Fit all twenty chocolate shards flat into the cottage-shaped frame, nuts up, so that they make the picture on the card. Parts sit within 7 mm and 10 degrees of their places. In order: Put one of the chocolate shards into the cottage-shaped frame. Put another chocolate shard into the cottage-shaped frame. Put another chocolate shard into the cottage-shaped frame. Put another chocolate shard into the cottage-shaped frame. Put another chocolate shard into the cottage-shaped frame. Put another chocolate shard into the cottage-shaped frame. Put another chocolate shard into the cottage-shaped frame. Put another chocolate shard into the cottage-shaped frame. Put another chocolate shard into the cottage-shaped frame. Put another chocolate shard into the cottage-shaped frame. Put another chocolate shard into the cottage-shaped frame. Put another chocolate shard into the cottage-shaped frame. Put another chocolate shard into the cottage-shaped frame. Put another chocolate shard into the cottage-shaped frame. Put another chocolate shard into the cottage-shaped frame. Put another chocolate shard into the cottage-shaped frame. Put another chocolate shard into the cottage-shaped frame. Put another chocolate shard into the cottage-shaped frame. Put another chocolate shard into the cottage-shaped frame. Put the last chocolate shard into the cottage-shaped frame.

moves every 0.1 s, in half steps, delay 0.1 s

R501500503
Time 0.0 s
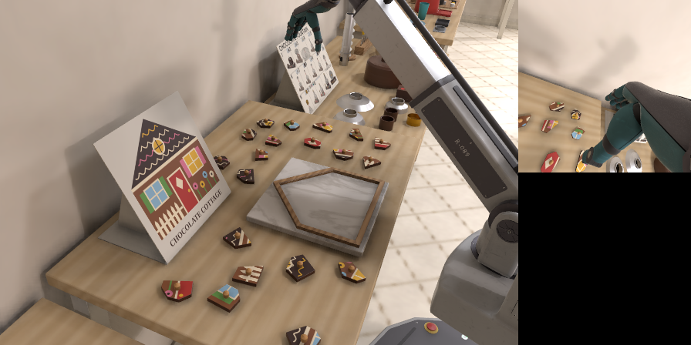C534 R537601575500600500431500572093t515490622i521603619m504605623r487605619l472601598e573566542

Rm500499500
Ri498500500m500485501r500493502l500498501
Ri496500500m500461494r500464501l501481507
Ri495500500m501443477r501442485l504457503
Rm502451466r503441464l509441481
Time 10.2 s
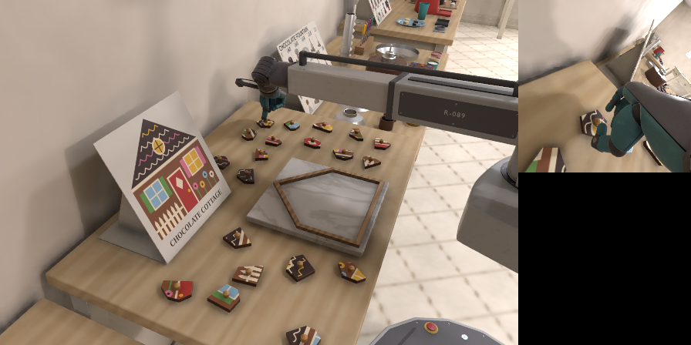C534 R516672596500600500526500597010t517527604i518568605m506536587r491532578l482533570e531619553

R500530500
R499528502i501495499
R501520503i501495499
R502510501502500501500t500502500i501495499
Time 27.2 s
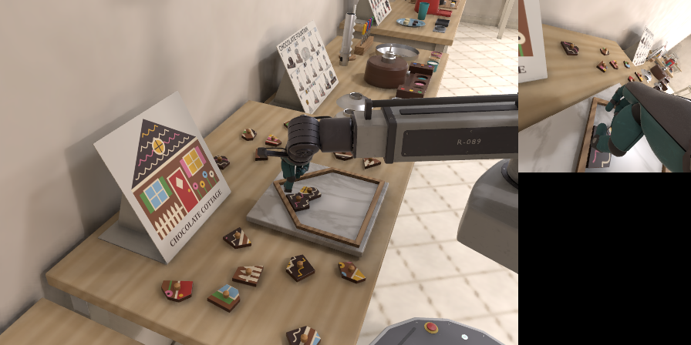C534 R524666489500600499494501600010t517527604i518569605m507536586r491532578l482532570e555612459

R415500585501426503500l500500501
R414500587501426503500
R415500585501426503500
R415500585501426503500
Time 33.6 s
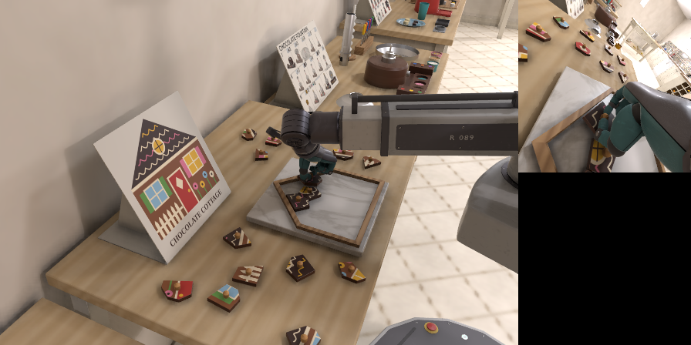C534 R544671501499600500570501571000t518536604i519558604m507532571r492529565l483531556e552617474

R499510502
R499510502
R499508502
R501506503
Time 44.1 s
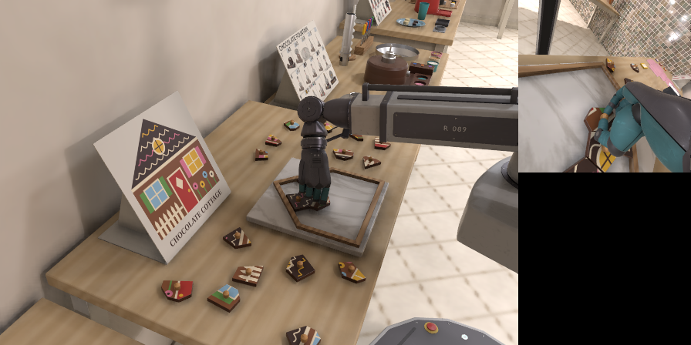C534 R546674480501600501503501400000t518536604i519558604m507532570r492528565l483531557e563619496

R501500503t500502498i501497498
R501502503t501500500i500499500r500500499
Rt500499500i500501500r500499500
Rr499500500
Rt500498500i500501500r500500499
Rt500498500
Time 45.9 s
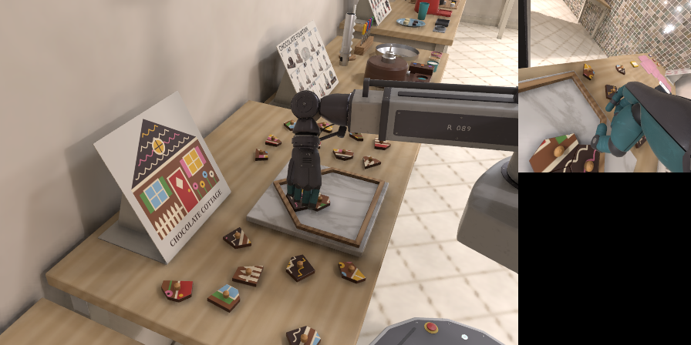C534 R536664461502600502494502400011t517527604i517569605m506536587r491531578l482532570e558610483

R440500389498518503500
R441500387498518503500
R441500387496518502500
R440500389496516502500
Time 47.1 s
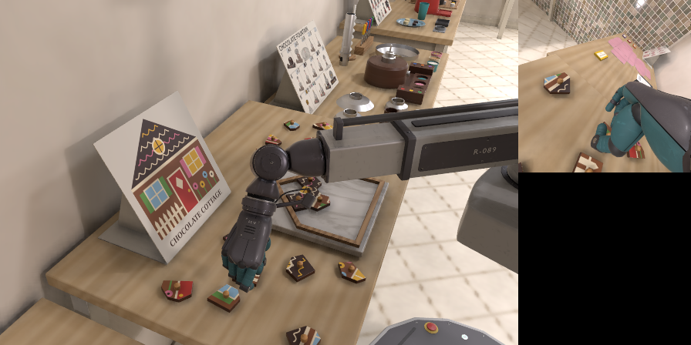C534 R505664401501600501465501406011t517527604i517569605m506536587r491531578l482532570e536611433

hold
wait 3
R499500504
hold
hold
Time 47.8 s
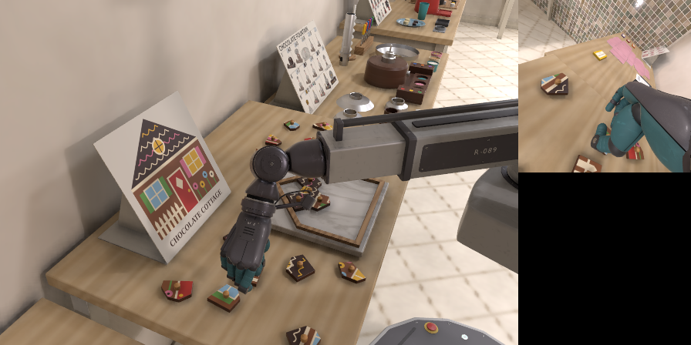C534 R505664401500600500465500406011t517527604i517569605m506536587r491531578l482532570e536611432

hold
R499498502 B496500500
B484498500
B469497500
B455496500
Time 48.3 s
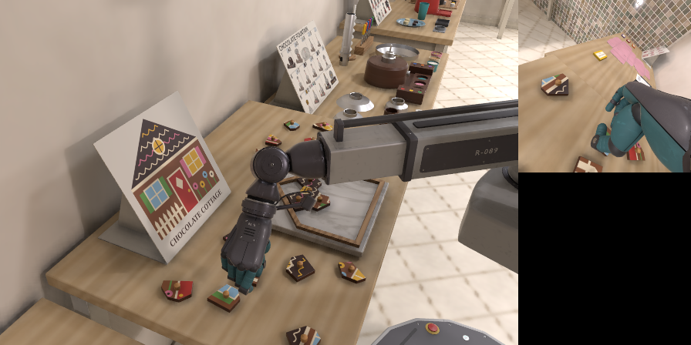C534 R506664400500600500465500406011t517527604i517569605m506536587r491531578l482532570e538611430

B448495500
B448495500
B454495500
B466497500
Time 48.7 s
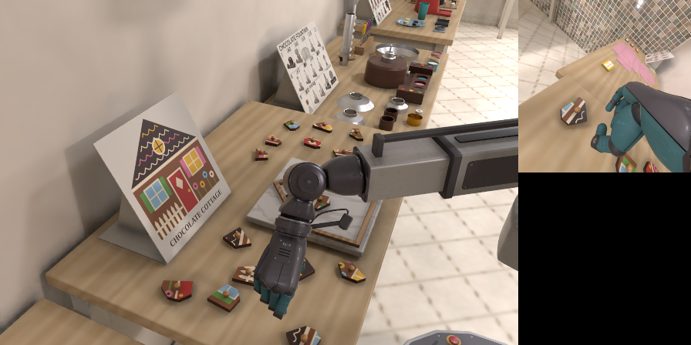C534 R522663386500600501465500406011t517527604i517569605m506536587r491531578l482532570e553611417

B482498500
hold
hold
hold
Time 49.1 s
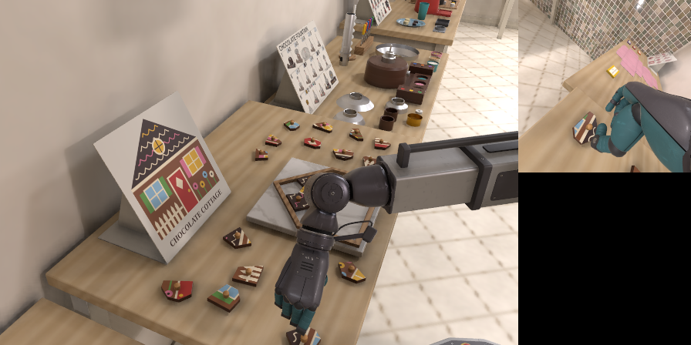C534 R529664380500600501465501406011t517527604i517569605m506536587r491531578l482532570e559611412

hold
R502508501
R501522503
R501534503
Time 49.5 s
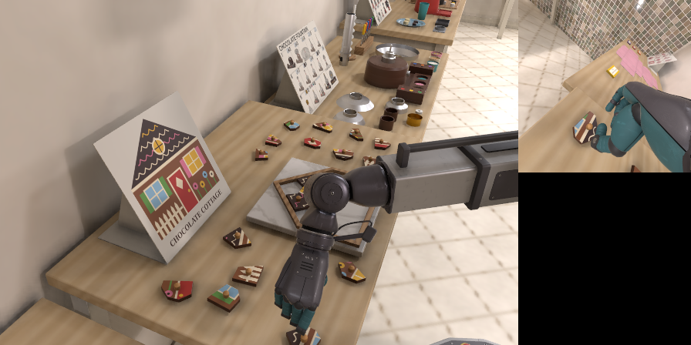C534 R529664380500600501465500406011t517527604i517569605m506536587r491531578l482532570e560611411

R503538502
R502532501
R502522501
R501510503
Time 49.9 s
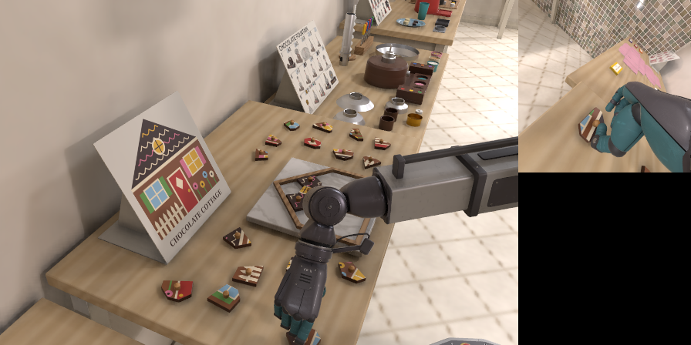C534 R529671380500600500465500406011t517527604i517569605m506536587r491531578l482532570e560617411

R501502503
hold
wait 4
R498510506497500501500t500503500i500497500
R496520509t500505500i500495500
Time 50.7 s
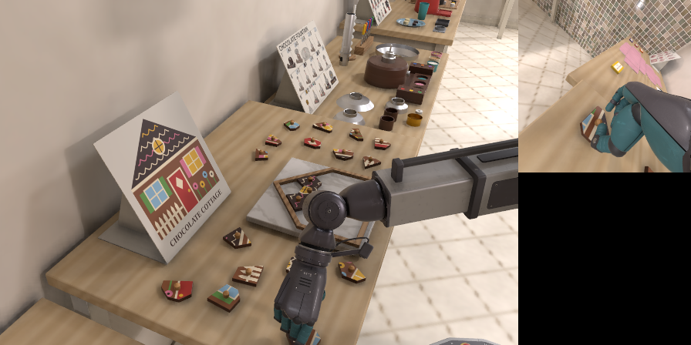C534 R529673380500600500465500406011t517527604i517569605m506536587r491531578l482532570e560619411

R497526508i501495499
R498524506i501495499
R498518503i501495499
R499510502t500502500i500495499
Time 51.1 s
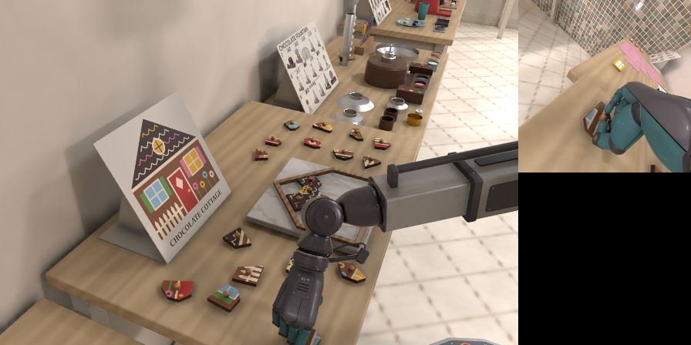C534 R529677381500600499465499406004t517531604i518564605m506536587r491531578l482532570e559623412

Rt500503500i500496499
Rt500503500i500496499
Ri500500501
Rt501501499i501498499m500500499r500500499l501500500
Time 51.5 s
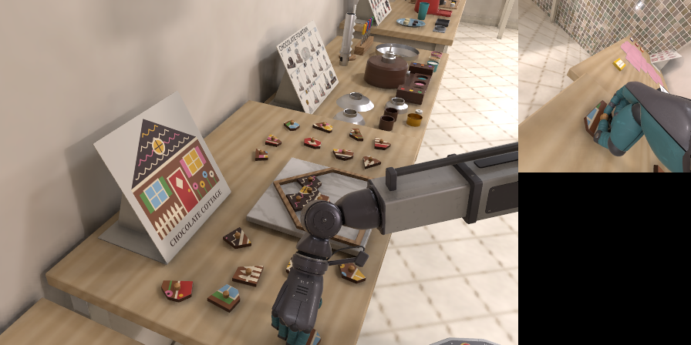C534 R528679381500600499465499406000t517534604i519559604m506536587r491531578l482532570e559624412

R501496503t501503498i501496498m500499496r500499496l501499497
R501490503t501504497i501495497m500498496l502499496
R501478506t500505498i501493497m500498496r500499496l502499496
R500464510m500498496r500499496l502500496
R504448527m500498496r500499496l501499496
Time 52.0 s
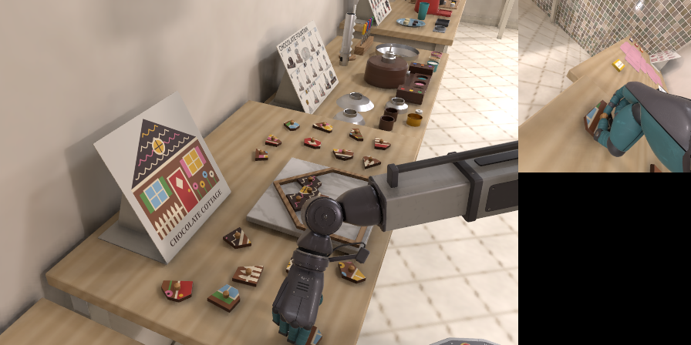C534 R529677381500600499465499406000t518535604i519558604m507534583r491530575l483531566e559622412

R505440549t500505497m500499496r500499496l501499496
R507448585i501494496m500499496r500499496l500499496
R512468614m500499496r500499496
R513486630499502497500m500499496r500499496
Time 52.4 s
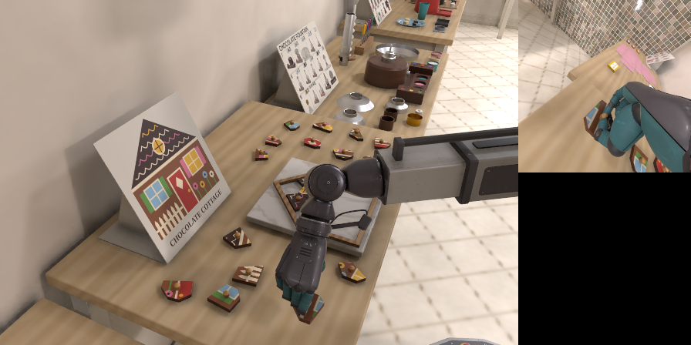C534 R530665394499600499465499406000t518536604i519558604m507532577r491529570l483530560e561613421

R514496633m500499496r500500496l501501498
R514502636m500500497r500500496
R514502636
R513502637m500501498r500500496
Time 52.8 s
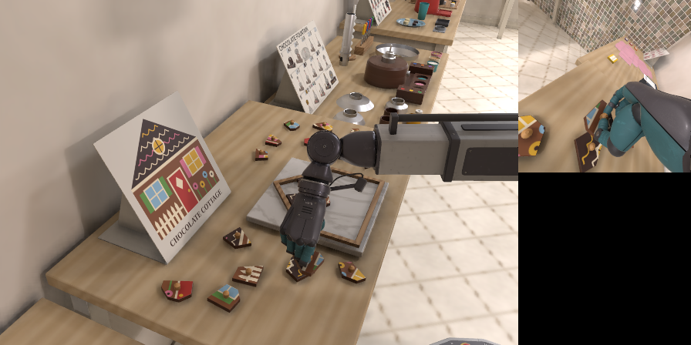C534 R533664421500600499464499407000t518536604i519558604m507532573r492529566l484531557e564612443

R513502637
R514502636504502498500
R513504630
R512508614
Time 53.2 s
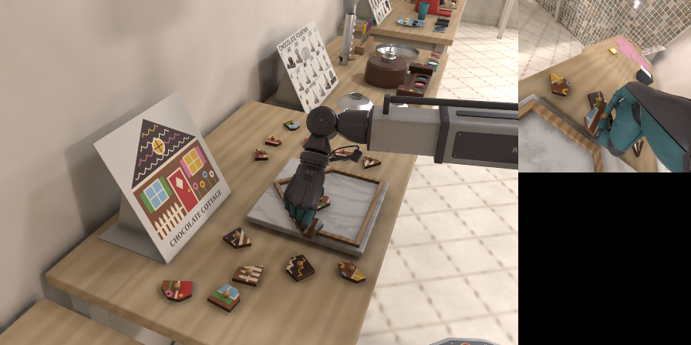C534 R536665449500600499463500407000t518536604i519558604m507532571r492528565l484531556e566612466

R509516593501500498500
R506524562
R502526536
R500518514t500504498i501494497m500500499l500500501
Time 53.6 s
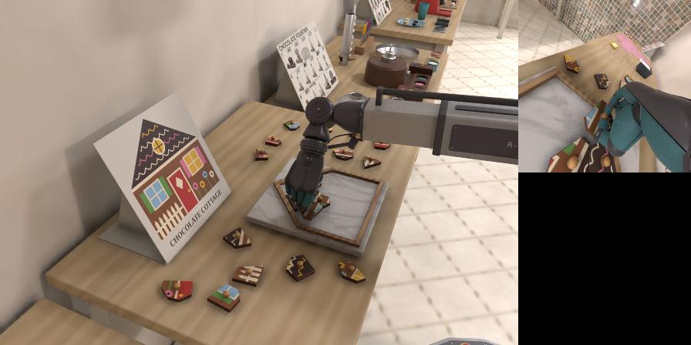C534 R538668466501600499463500407000t518536604i519558604m507532571r492528565l484531556e567615482

Rt500502498i501496498m501500500r500501498
Rt500501498m500500503r500501500l500500504
Ri500496498m500501505r500501502l500500505
Rt500501499m500501505r500500503l500500505
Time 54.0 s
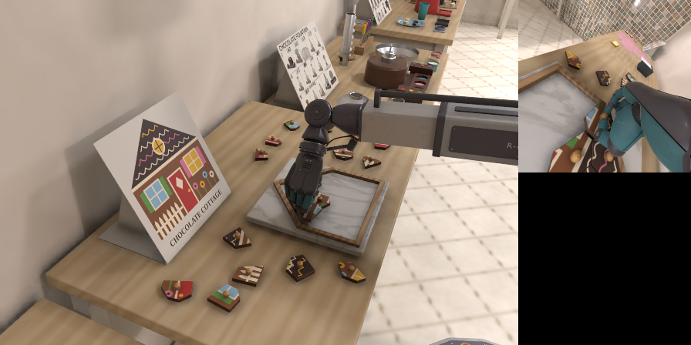C534 R538670467501600500463500407000t518536604i520558604m507532572r492529566l483531558e566616484

Rl500500504
hold
hold
Rm499500502r499501500l501501502
hold
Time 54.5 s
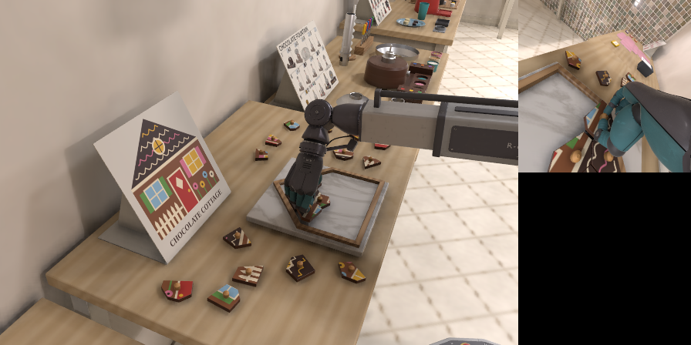C534 R538670467501600500463501407000t518535604i519558604m507533576r492529569l482530562e566616483

hold
R502500501498498499500
R502502501498496499500
R501504503
R501508503
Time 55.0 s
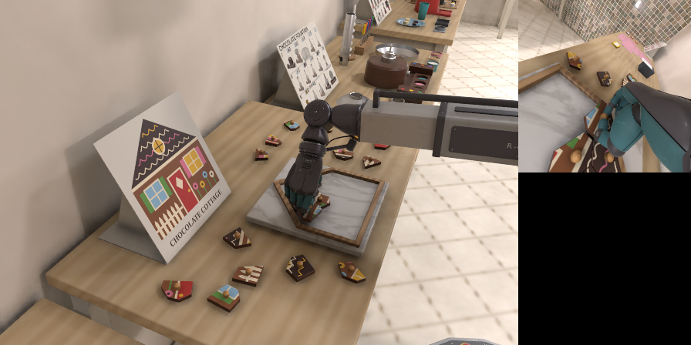C534 R538670466502600500464500407000t518535604i519558604m506533578r492530570l483531563e566617484

R501510503
R499510502
R499508502
R501508503
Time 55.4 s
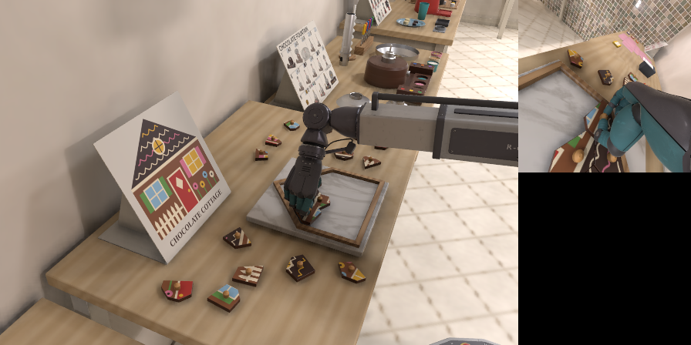C534 R538673466502600499464500407000t518535604i519558604m506533578r492530570l483531563e566618484

hold
R501502503
hold
hold
R501500503
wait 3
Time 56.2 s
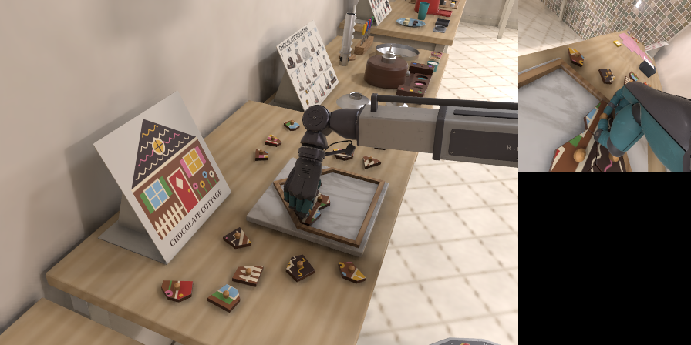C534 R538674467502600500464500407000t518535604i519558604m506533578r492530570l483531563e565620484

R499500502t499501499i500498499r500500499
R499502502t499500500i500499500r500499500l499500500
Rt500499500i500501500r499500500l499500500
Rr500501500l501500500
Rt501498500i500501500r500501500l501500500
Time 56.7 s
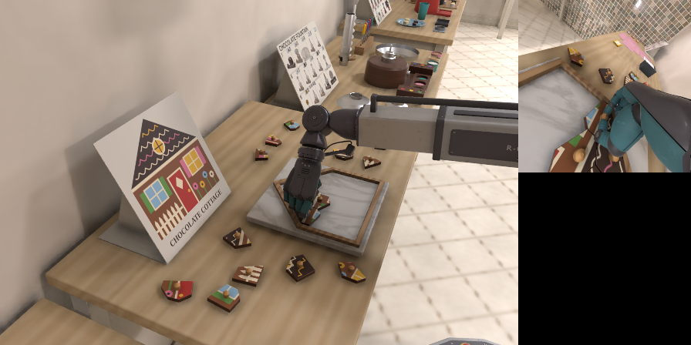C534 R537674467502600500464500407000t518534605i519560604m506533578r491530571l482531562e565620484

Ri500501500
R501498503t500494500i499506501l500500501
R501496503t500492500i498511501m500501503r500500502l500500504
R501492503t499495501m500501505r500500505l501500505
R499486502t499498499i499503500m500501505r500500505l501500505
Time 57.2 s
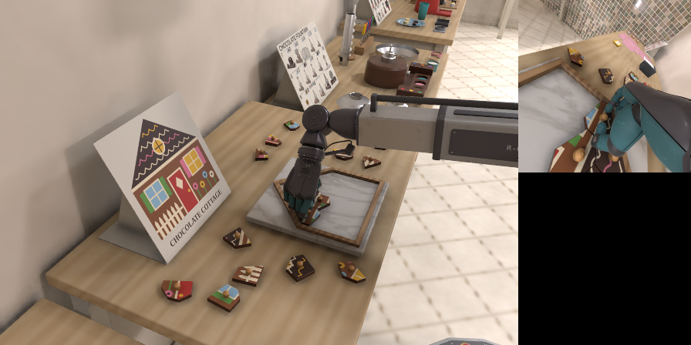C534 R537673467502600500464500407009t518527605i517568605m506534580r492531572l482531565e565620484

R497474498i500499500m500501504r500501503
R492466490500502500500m500501503r500501502l500501502
R475468466500504500500m500501503l500501502
R454476440500504500500m500501502
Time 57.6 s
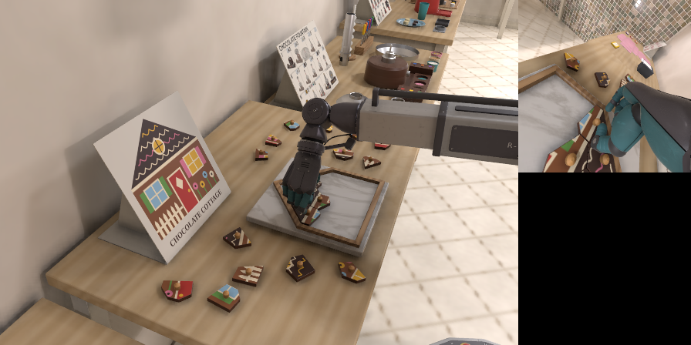C534 R536668465502600500464500407010t517526604i517569605m506535585r492531577l482531569e565615483

R437488416499506502500m500501502l500501502
R428496403499506502500m500501501
R423498397499508502500
R421498395499508502500
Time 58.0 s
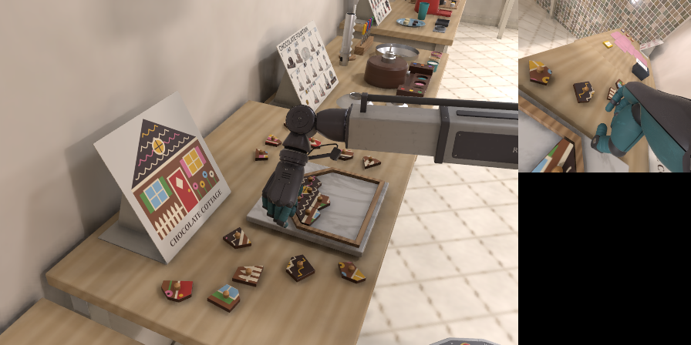C534 R522666447502600500460501408011t517526604i517569605m506536587r492532578l482532570e555613469

R420500394499508502500
R420500394498508503500
R421502395498508503500
R425504398499508504500
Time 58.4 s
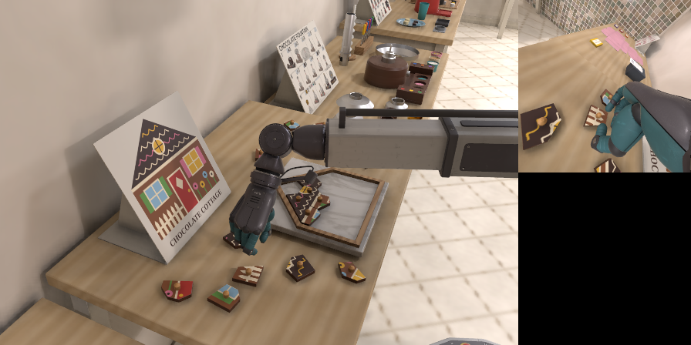C534 R505666424501600500455500411011t517526604i517569605m506536587r492532578l482532570e540613450

R434514412501506503500
R448526431499506502500
R468532459
R485530480
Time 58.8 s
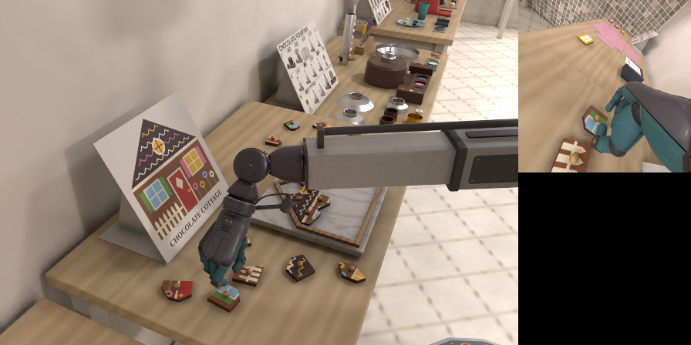C534 R494669408501600500451501413011t517526604i517569605m506536587r492532578l482532570e528615433

R495518497
hold
R501502503
hold
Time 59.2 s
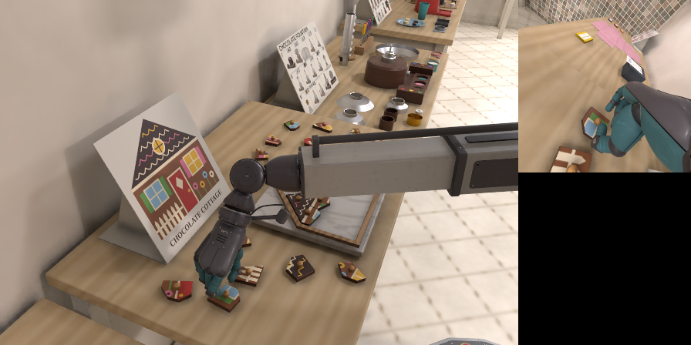C534 R492673405501600500451500413011t517526604i517569605m506536587r492532578l482532570e527619431

hold
R501498503
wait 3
R499510504t501503500i501496499
R499520504501500503500t501505500i501495499
R499526504i500495499
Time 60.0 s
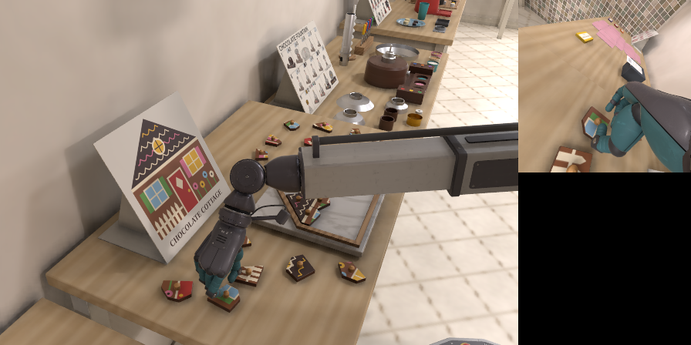C534 R492673405500600500451500413011t517527604i517568605m506536587r492532578l482532570e527620431

R501524503t500503500i500495499
R501518503i501496499
R501510503t500502500i501496499
Rt500503500i501496499
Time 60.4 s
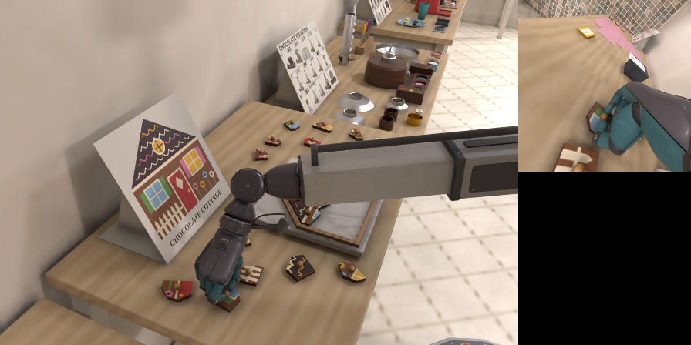C534 R492679406499600500451500413002t518532604i518561604m506536587r492532578l482532570e527624431

Rt500504500i500496499
Rt500502500i500500501
Rt500501499i500498499m500500499r500499499l501500500
R499496502t501503498i501496498m500498496r500499496l501500497
R501490503t501504497i501495497m500498496l502499496
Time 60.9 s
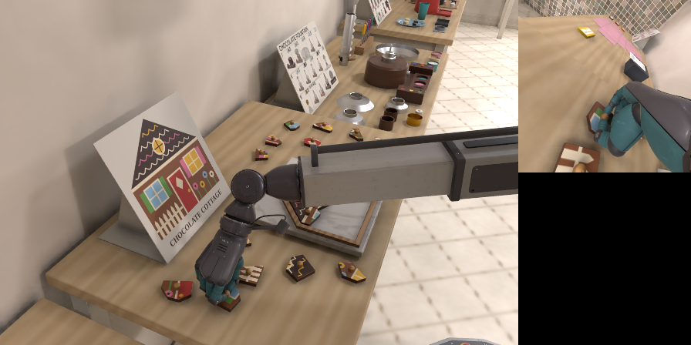C534 R492679406499600500451500413000t518534604i519559604m506536587r492532578l482532570e527625431

R502480504t500505498i501494497m500498496r500499496l502499496
R505468506m500498496r500499496l502499496
R514452515m500498496r500499496l501499496
R527442528498498499500i501494497m500499496r500499496l501499496
